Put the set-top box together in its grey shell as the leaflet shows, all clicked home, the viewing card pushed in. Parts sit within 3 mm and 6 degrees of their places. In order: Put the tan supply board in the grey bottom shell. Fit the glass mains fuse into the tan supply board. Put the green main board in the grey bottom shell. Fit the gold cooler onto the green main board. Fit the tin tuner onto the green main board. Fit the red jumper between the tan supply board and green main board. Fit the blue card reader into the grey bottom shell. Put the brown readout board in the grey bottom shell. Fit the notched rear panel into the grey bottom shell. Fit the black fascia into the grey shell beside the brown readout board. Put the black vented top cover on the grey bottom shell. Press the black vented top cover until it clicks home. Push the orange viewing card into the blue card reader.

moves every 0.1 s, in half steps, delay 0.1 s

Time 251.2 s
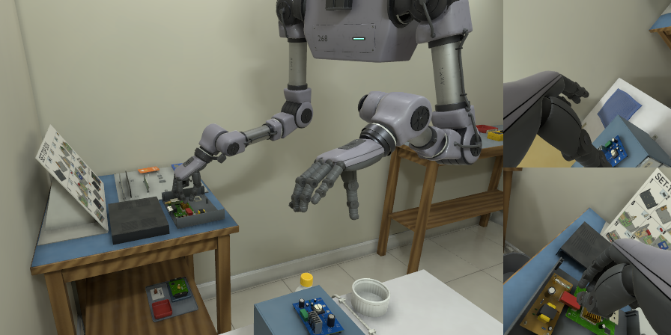C520 R449619518497600499410497456010t515535624i522559626m505560625r489541563l473537557e541560569 L534568396479593471594527520096t515512623i526395624m505394625r484394622l460398603e625558462

R490392497495482524500
R488392496496482522500 L500502500
R488392496497482520500
R488390496497482520500
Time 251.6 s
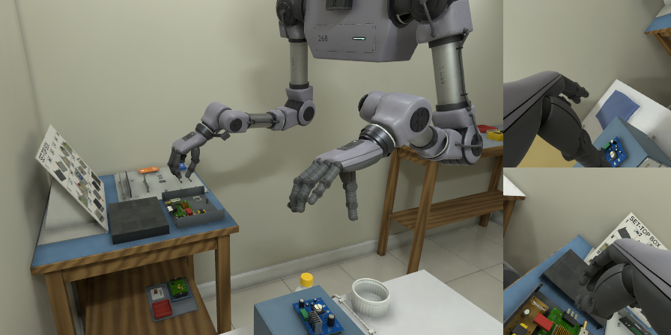C520 R446596517482598495418482446015t515532624i522562625m505562626r489541566l473538559e544559575 L534569396479593471595527519096t515512623i526395624m505394625r484394622l460398603e625558461

R488392496498482519500
R488394496498484519500
R489404494500486517500
R492420497501488516500
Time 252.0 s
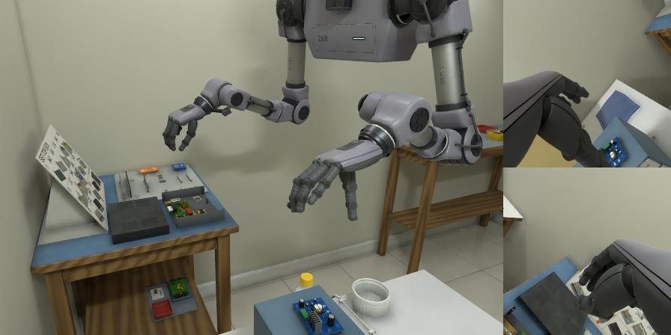C520 R443574517469595491428470437015t515532624i522562625m505562626r489541566l473538559e540559579 L534569396479593471594527519096t515512623i526395624m505394625r484394622l460398603e625558461

R494454498
R496482499500496503500
hold
hold
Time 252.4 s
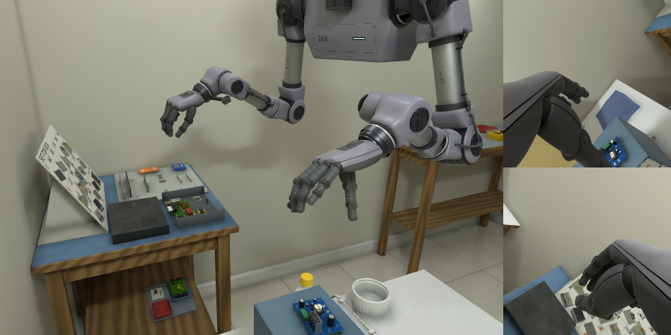C520 R442565516464593490433467433015t515532624i522562625m505562626r489541566l473538559e536558581 L534569396479593471594527519096t515512623i526395624m505394625r484394622l460398603e625558461

hold
Lr500502500
Lr502520501l502508504
Lr504552487l508536505
Lr505563457l512560485
Lr503544447l511555458
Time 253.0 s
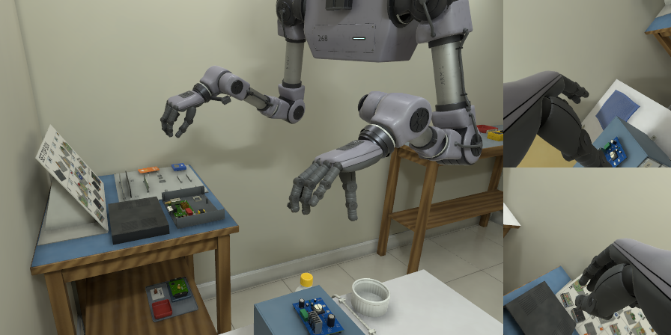C520 R442565516465593490433467433015t515532624i522562625m505562626r489541566l473538559e535558581 L534569396479593471594527519096t515512623i526395624m505394625r486416622l463409608e625558461

Lr501516458l505529454
Ll501506472
Ll500499490
Lr500500498l500499496
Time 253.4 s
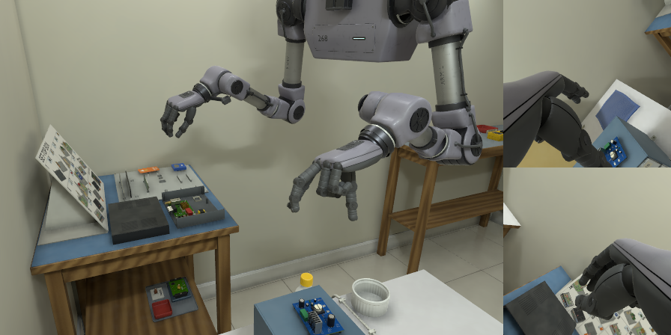C520 R442565516465593490433467433015t515532624i522562625m505562626r489541566l473538559e536558581 L534569396479593471594527519096t515512623i526395624m505394625r489460568l473463564e625558461

Ll500499497 B501500497
B502500492
B504500485
B506500478
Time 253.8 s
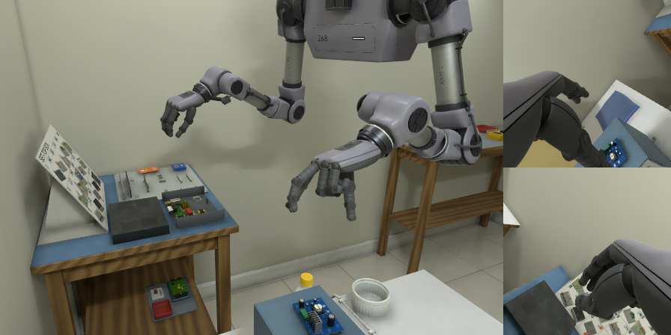C520 R442565517465593490433467434015t515532624i522562625m505562626r489541566l473538559e536558581 L533569396479593471595527518096t515512623i526395624m505394625r489460566l473462560e624558461

R500500500 B508500472
B510500467
B511500461
B513499454
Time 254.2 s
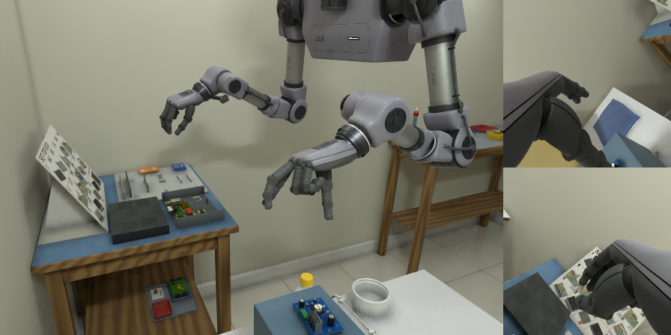C520 R440565525464593493428467439015t515532624i522562625m505562626r489541566l473538559e538558583 L521569398477593473596527511096t515512623i526395624m505394625r489460566l473462560e617558456

B514499449
B515499444
B517499440
B518499435
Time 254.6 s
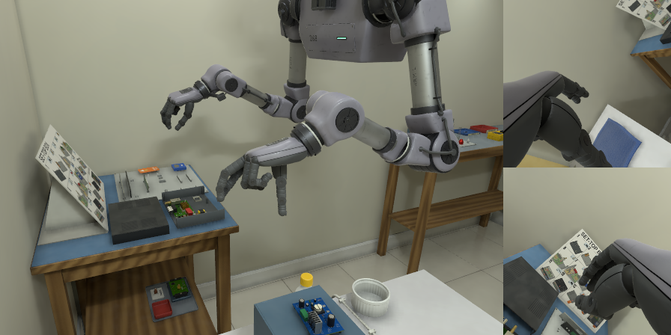C520 R436565542463593498420467450015t515532624i522562625m505562626r489541566l473538559e542558585 L499569404473593476596527497096t515512623i526395624m505394625r489460566l473462560e602558448

B519499431
B520499427
B521499424
B523499419
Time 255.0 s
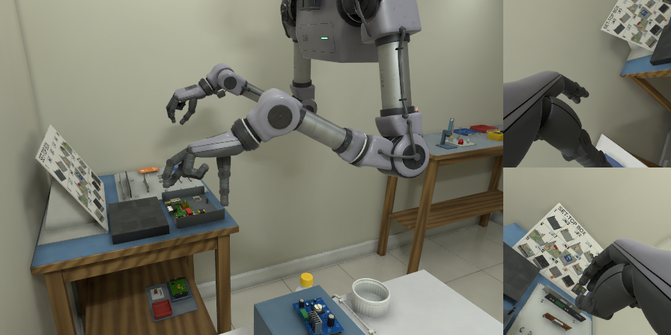C520 R436565565464593505412467466015t515532624i522562625m505562626r489541566l473538559e548558586 L471569417469593482594527478096t515512623i526395624m505394625r489460566l473462560e580558440

B524498416
R500500500 B524498414
B524498412
B525498410
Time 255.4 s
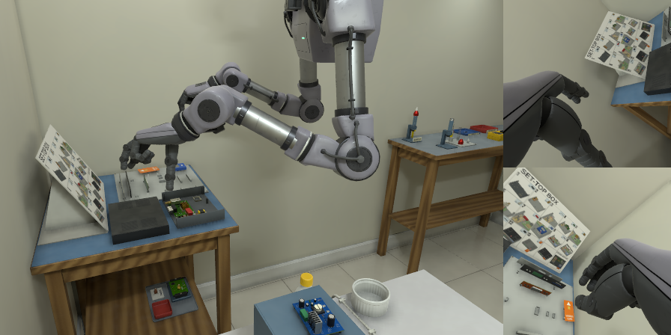C520 R442565591466593513406467488015t515532624i522562625m505562626r489541566l473538559e556558586 L441569440466593489586527457096t515512623i526395624m505394625r489460566l473462560e553558436

B525498412
B525498410
B525498410
B524498411
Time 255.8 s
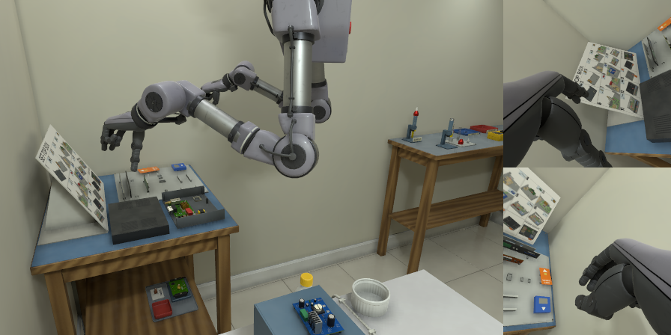C520 R455565619470593522406467513015t515532624i522562625m505562626r489541566l473538559e564558584 L415569473464593499572527436096t515512623i526395624m505394625r489460566l473462560e522558440

B525498409
B524498413
B524498413
B523499418
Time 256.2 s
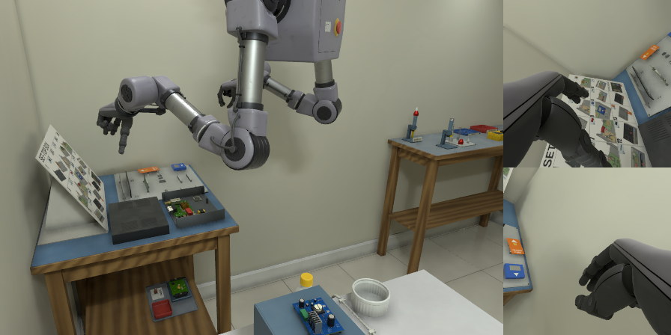C520 R475565641477593529413467536015t515532624i522562625m505562626r489541566l473538559e571558580 L399569511465593508553527420096t515512623i526395624m505394625r489460566l473462560e494558452

B523499418
B522499423
B521498426
B520498428
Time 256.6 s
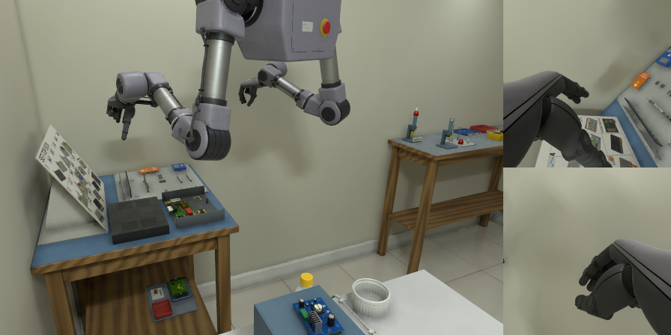C520 R497565657484593533424467555015t515532624i522562625m505562626r489541566l473538559e576558575 L393569548468593516533527410096t515512623i526395624m505394625r489460566l473462560e472558468

B518499433
B517499437
B516500442
B515500448
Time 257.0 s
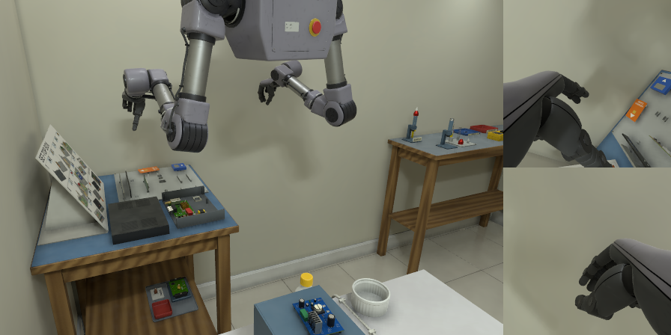C520 R518565666491593536436467569015t515532624i522562625m505562626r489541566l473538559e580558570 L395569579472593522515527405096t515512623i526395624m505394625r489460566l473462560e457558486

B513500454
B512499458
B510499464
B508500470
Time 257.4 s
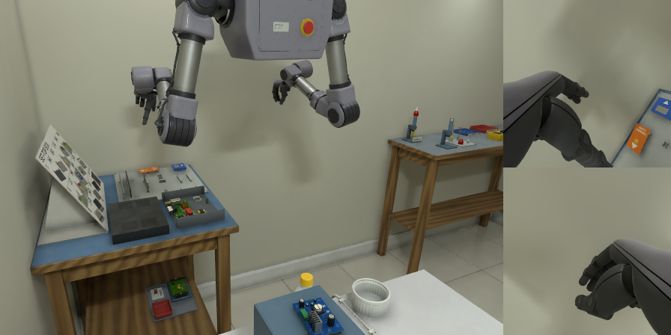C520 R534565670496593537446467578015t515532624i522562625m505562626r489541566l473538559e582558566 L400569601475593525502527404096t515512623i526395624m505394625r489460566l473462560e448558499

B506500477
B505500483
B503500489
hold
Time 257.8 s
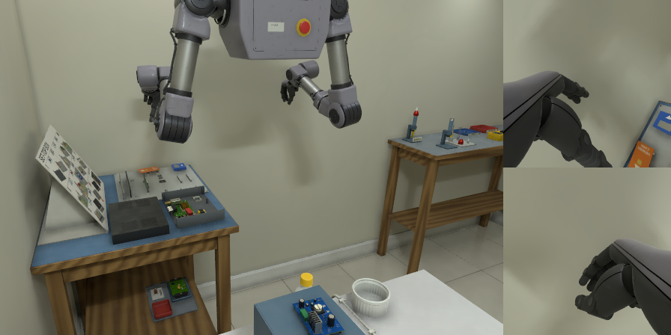C520 R542565670499593537452467581015t515532624i522562625m505562626r489541566l473538559e582558564 L403569611477593527495527404096t515512623i526395624m505394625r489460566l473462560e444558507

hold
hold
hold
L507524510496516502500t500498501i500501501m500502500
